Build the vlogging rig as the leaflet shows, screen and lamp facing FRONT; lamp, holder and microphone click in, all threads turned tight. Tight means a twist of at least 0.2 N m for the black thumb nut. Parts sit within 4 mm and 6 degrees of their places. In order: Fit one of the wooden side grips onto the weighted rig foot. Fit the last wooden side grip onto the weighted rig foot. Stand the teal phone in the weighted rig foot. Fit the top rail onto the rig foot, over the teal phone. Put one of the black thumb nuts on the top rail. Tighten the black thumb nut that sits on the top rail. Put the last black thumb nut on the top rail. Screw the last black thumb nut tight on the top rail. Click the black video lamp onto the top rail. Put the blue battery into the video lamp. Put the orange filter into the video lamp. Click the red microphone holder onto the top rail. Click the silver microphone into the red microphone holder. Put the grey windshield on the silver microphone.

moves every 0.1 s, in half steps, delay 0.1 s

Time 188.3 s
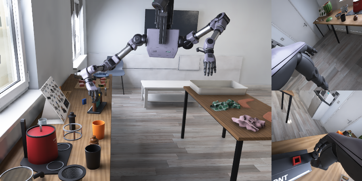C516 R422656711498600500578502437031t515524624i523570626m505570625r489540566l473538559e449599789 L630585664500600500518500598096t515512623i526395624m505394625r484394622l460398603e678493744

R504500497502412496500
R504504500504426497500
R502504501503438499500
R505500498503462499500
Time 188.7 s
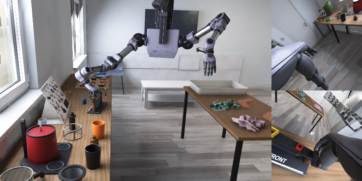C516 R422656711499600499599501484031t515524624i523570626m505570625r489540566l473538559e453592768 L630585664500600500518500598096t515512623i526395624m505394625r484394622l460398603e678493744

R504498500
hold
hold
hold
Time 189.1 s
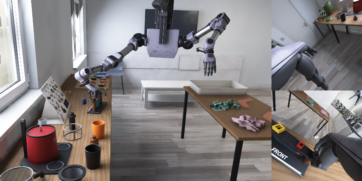C516 R422656711499600500600501495031t515524624i523570626m505570625r489540566l473538559e455587760 L630585664500600500518500598096t515512623i526395624m505394625r484394622l460398603e678493744

Ri500498500
R500500500500502500500t500503500i500495500m500496500
R500500500500504500500t500505500i499494500m500495500
R500500500500506500500i499494500m500495500
R500500500500514500500t500504500i500498499m500495500
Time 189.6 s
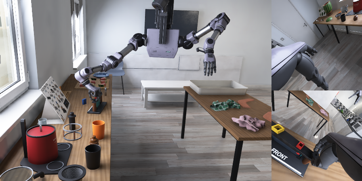C516 R422656711499600500600501492023t515528624i522565626m505565625r489540566l473538559e455588761 L630585664500600500518500598096t515512623i526395624m505394625r484394622l460398603e678493744

R497500501500542500500t500504500i500499499m500495500
R497502501500570500500t500499500i500497499m500499500
R498502504500588500500t500504499i499493499m500499499
R501500503498602499500t501508497i499491498m500496497r500500497l500500498
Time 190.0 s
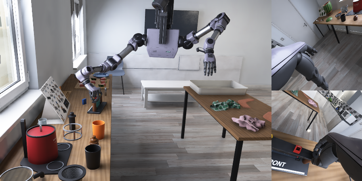C516 R422656711498600501587502451021t515528624i522565626m505564626r489540566l473538559e451597780 L631585664500600500518500598096t515512623i526395624m505394625r484394622l460398603e678493744

R501498503498610499500t501512497i499491498m500493497
R502500501498612499500r500500497l500500497
R500500500496608500500i499491498r500500497
R500500500496608500500t503511497m500494498r500500497l500500498
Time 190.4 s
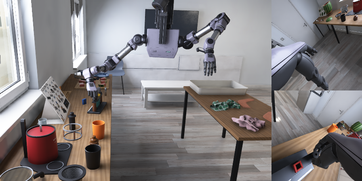C516 R422656711500600502527502404019t514529624i522564626m505563625r489540562l473538556e449601806 L630585664500600500518500598096t515512623i526395624m505394625r484394622l460398603e678493744

R500500500497608501500l500500498
R500500500499614502500r500501497l500500498
R500500500499616502500
R500500500499616502500r500501497l500501498
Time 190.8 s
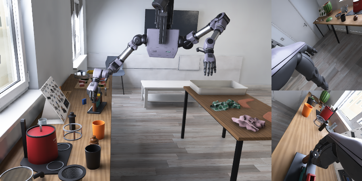C516 R422656711501600501450501414019t515529624i522564626m505563625r488541559l473538554e460612809 L630585664500600500518500598096t515512623i526395624m505394625r484394622l460398603e678493744

R500500500499618502500
R498500499501618503500
R498500499502620501500m500495498r500501499l500501498
R501498498504620502500
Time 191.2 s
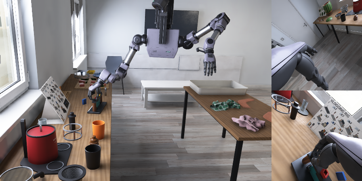C516 R422657711502600499402502480019t515529624i522563626m505562625r488541557l473539552e477620792 L631585664500600500518500598096t515512623i526395624m505394625r484394622l460398603e678493744

R501498498504620502500
R501500498502620501500
R498500499502620501500
R498498499503620499500
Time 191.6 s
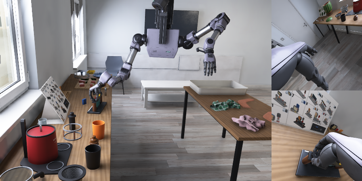C516 R422657711501600498421502561019t514528624i522563626m505562625r488542556l472540551e481613768 L631585664500600500518500598096t515512623i526395624m505394625r484394622l460398603e678493744

R500498500503612499500m500497499r500501499l500501500
R500498500503578499500
R500498500503534499500
hold
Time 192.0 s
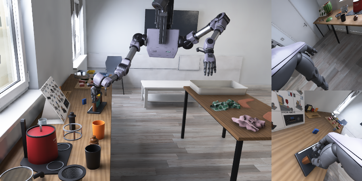C516 R422657711500600499464501593019t514528624i522563626m505563625r488543555l472540551e478603755 L630585664500600500518500598096t515512623i526395624m505394625r484394622l460398603e678493744

R500498500
Rt502510498i500494498m500497499
R500498500500498500500t501504499i500498499m500499499
R500498500500496500500t500499500i500501500m500501500
R500500500500494500500
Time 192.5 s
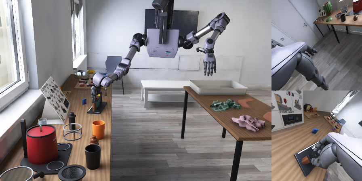C516 R422656711501600499463501593020t514528624i522564626m505563625r488543555l472541551e478601754 L630585664500600500518500598096t515512623i526395624m505394625r484394622l460398603e678493744

R500498500500488500500t500499500i500501500m500501500
R500496500500452500500i500501500m500501500
R500494500500410500500t500498500i500503500m500503500
R502496501500388500500t500496500i501505500m500506500r500499503l500499502
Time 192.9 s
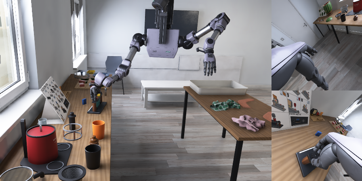C516 R422656711501600499434501575024t514526624i522566626m505565625r488543555l472541551e480609762 L630585664500600500518500598096t515512623i526395624m505394625r484394622l460398603e678493744

R500498500499384502500t501497500m500505500r500499505l500499504
R499500502499382502500t501499500r500499505l500499504
R501502503500380500500r500499505l500499505
R500500500500382500500r500499505l500499504
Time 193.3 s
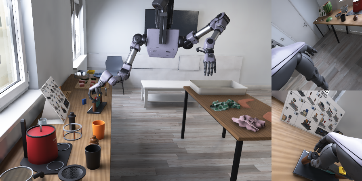C516 R422655711501600501400501500031t515524624i523570626m505570625r488542561l473539555e479619785 L631585664500600500518500598096t515512623i526395624m505394625r484394622l460398603e678493744

R500498500498382499500r500499505l500499503
R500500500498384499500r500499503l500499502
R499500502498384499500
R500500500499384497500
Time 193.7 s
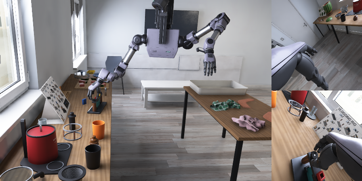C516 R423656711499600502434501425031t515524624i523570626m505570625r489540566l473538559e465615806 L630585664500600500518500598096t515512623i526395624m505394625r484394622l460398603e678493744

R499498502499382497500
R497498501497388496500
R497498501497392496500
R496498498499394497500
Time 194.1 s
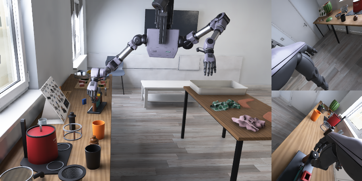C516 R423656712499600502510502401031t515524624i523570626m505570625r489540566l473538559e450602810 L630585664500600500518500598096t515512623i526395624m505394625r484394622l460398603e678493744

R496498498499394497500
R498498499500392496500
R498498499502386496500
R501498498501396498500
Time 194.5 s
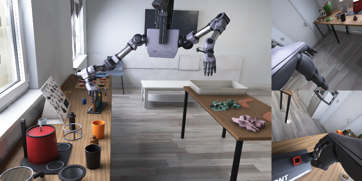C516 R422656712498600500577502436031t515524624i523570626m505570625r489540566l473538559e449599789 L630585664500600500518500598096t515512623i526395624m505394625r484394622l460398603e678493744

R504500497502412496500
R503504499504428497500
R504502497503436499500
R504500500503458499500
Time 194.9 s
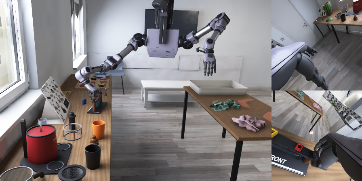C516 R422656711499600499599501487031t515524624i523570626m505570625r489540566l473538559e454590764 L630585664500600500518500598096t515512623i526395624m505394625r484394622l460398603e678493744

R504498502503482499500
hold
hold
R500500500501502498500t500501500i500496499m500499500
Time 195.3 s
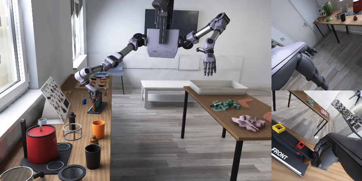C516 R422656711499600500600501495031t515524624i523570626m505570625r489540566l473538559e455587760 L630585664500600500518500598096t515512623i526395624m505394625r484394622l460398603e678493744

R500500500501504498500t500504500i499493499m500495500
R500500500500508500500
R500500500500514500500t500504500i500496500m500495500
R497502501500542500500t500504500i500501500m500495500
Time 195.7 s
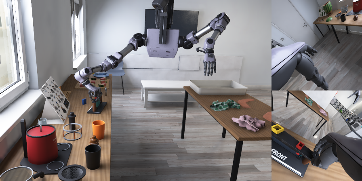C516 R422656711499600500599501489023t515527624i522565625m505565625r489540566l473538559e455589762 L631585664500600500518500598096t515512623i526395624m505394625r484394622l460398603e678493744

R497502501499570502500t500504500m500495500
R500502504500588500500t500504500m500495500
R501500503500602500500t501500500i500498500m500498499
R501500503498612499500t501505498i500496499m500496498
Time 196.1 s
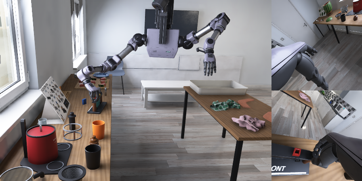C516 R422656711498600502576502435021t515529625i522567625m505564626r489540566l473538559e450599788 L630585664500600500518500598096t515512623i526395624m505394625r484394622l460398603e678493744

R504500502496612498500t502510497i499493499m500494497r500500497l500500497
R504500502496608498500t502513496i499493498m500492496
R503500499498608499500t502512497m500492497r500500497
R503500499497608501500r500500497l500500498
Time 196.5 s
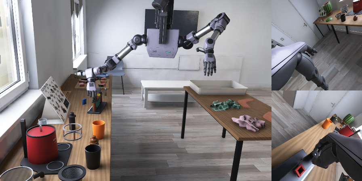C516 R422657711500600502507502400019t514530624i522565625m505563625r489540563l473538556e450603809 L630585664500600500518500598096t515512623i526395624m505394625r484394622l460398603e678493744

R503500499497610501500l500500498
R503500499499614502500r500500497l500500498
R501500498499618502500
R501500498499620502500r500501497l500501498
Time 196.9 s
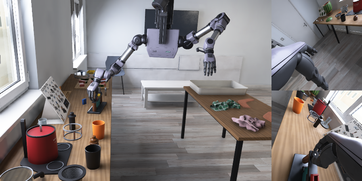C516 R422657711501600501441502419019t514530624i522565625m505563626r489540560l473538554e460612809 L630585664500600500518500598096t515512623i526395624m505394625r484394622l460398603e678493744

R499500497501618503500
R500500496501620503500
R499500497502620501500r500501498l500501498
R499500497502620501500
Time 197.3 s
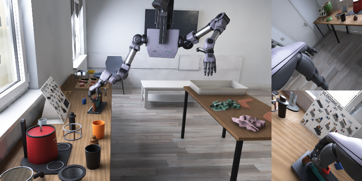C516 R422657711501600499400501491019t514530624i522565625m505562625r488541557l473539553e477620792 L631585664500600500518500598096t515512623i526395624m505394625r484394622l460398603e678493744

R499498497504618502500
R499498497504620502500
R499498497502618501500
R498498499502614501500
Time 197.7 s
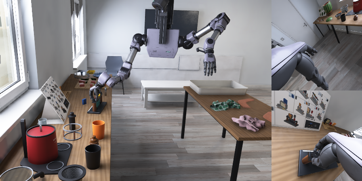C516 R423657711501600499436502576019t514529624i522564625m505562625r488542556l472539551e480609763 L631585664500600500518500598096t515512623i526395624m505394625r484394622l460398603e678493744

R498498499503574499500t503514496i500496499r500501500l500501500
R498498499503532499500
hold
Rt504513497
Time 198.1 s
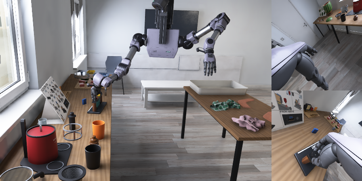C516 R423657711501600499464501593019t514530624i522565625m505562626r488543556l472540551e478601754 L631585664500600500518500598096t515512623i526395624m505394625r484394622l460398603e678493744

R497498501t503510497m500495498
Rt501504499i500498500m500498499
R497498501500496500500t499500500i500501500m500501500
R497498501500494500500t499500500
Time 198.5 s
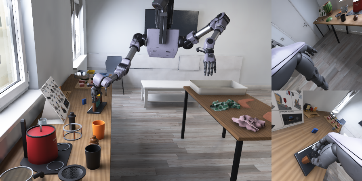C516 R423657711501600499463501593020t514529624i522565625m505563626r488543556l472540551e478602754 L631585664500600500518500598096t515512623i526395624m505394625r484394622l460398603e678493744

R497498501502486501500t500499500i500501500m500501500
R498496499500452500500i500502500m500501500
R501494498500412500500t501499500i500503500m500503500
R504496502500390500500t500497500i500504500m500504500
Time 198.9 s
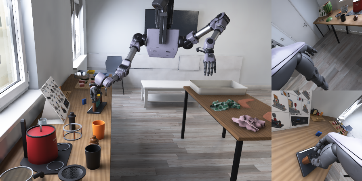C516 R422656711501600500434501575024t514527624i522567625m505565626r488543556l472540551e480609762 L630585664500600500518500598096t515512623i526395624m505394625r484394622l460398603e678493744

R502498501500384500500i500502500
R499500502499384502500m500503500r500499502l500499502
R499500502499382502500t501499500m500502500r500499505l501498505
R500500500498382499500r500499505l501497506
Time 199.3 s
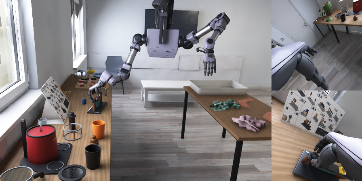C516 R422655711500600500401500511029t514524624i522569625m505569626r488542557l472540552e481618779 L630585664500600500518500598096t515512623i526395624m505394625r484394622l460398603e678493744

R500500500498382499500r500499505l500498505
R500500500498382499500i500501500r500499505l500499504
R500502500498384499500r500499504
R500500500499384497500r500499503
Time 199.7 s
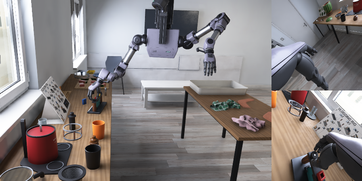C516 R423656711499600501433501426030t515524624i523570625m505570626r489541564l473537559e465615806 L630585664500600500518500598096t515512623i526395624m505394625r484394622l460398603e678493744

R499500502499382497500
R497498501499386497500
R496498500499392497500
R496498498499392497500
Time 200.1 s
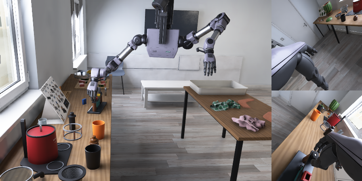C516 R423656711498600502509502400031t515524624i523570625m505570626r489540566l473537559e450603809 L630585664500600500518500598096t515512623i526395624m505394625r484394622l460398603e678493744

R496498498500394496500
R498496499500392496500
R498498499500386496500
R501500498499394497500
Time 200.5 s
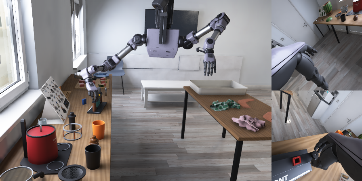C516 R422656712498600500578502437031t515524624i523570625m505570626r489540566l473537559e449599788 L630585664500600500518500598096t515512623i526395624m505394625r484394622l460398603e678493744

R504500497502416496500
R503502499504430497500
R501502498503436499500
R505500498503456499500
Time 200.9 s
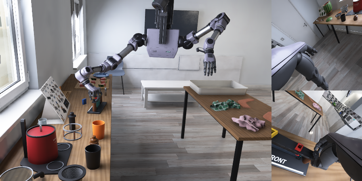C516 R422657711499600499598501481031t515524624i523570625m505570626r489540566l473537559e453593769 L630585664500600500518500598096t515512623i526395624m505394625r484394622l460398603e678493744

hold
hold
hold
Rt500501500i500499500m500497499
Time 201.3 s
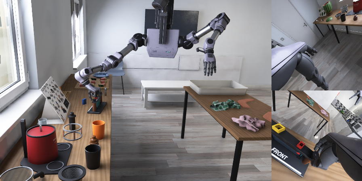C516 R422657711499600500600501495031t515524624i523570625m505570626r489540566l473537559e455587759 L630585664500600500518500598096t515512623i526395624m505394625r484394622l460398603e678493744

R500500500500504500500t500505500i500496500m500494499
R500500500500508500500
R499500502500514500500t500505500i500496500m500495500
R497502501500540500500t500504500i500496500m500496500
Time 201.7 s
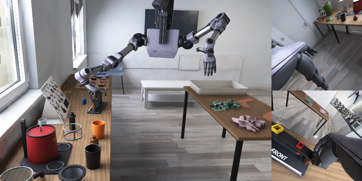C516 R422657711499600500599501489022t515528624i522567625m505565625r489540566l473537559e455589762 L630585664500600500518500598096t515512623i526395624m505394625r484394622l460398603e678493744

R497502501500566500500t500499500i500496500m500501500
R500502504500586500500t500503499i500498499m500499499
R501500503498600499500t501507498i500497499m500496498r500500498l500501499
R502500501498612499500t502513496i500495498m500493497r500500497l500500497
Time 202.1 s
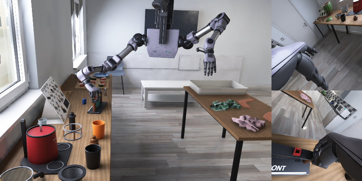C516 R422657711498600502577502437021t514529624i522566625m505565625r489540565l473537559e450599787 L631585664500600500518500598096t515512623i526395624m505394625r484394622l460398603e678493744

R500498500498612499500i500494499
R503498499496610500500i499493498r500500497l500500498
R501498498496608500500t501511497m500493498r500500497l500500498
R501498498497608501500l500500498
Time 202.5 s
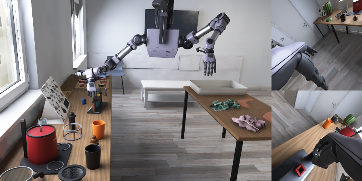C516 R422657711500600502510502400019t515530624i522565625m505565625r489540561l473538556e450603809 L630585664500600500518500598096t515512623i526395624m505394625r484394622l460398603e678493744

R501498498497610501500i500494499r500500497l500500498
R499498497499616502500
R499498497499618502500r500501497l500501498
R499498497499620502500
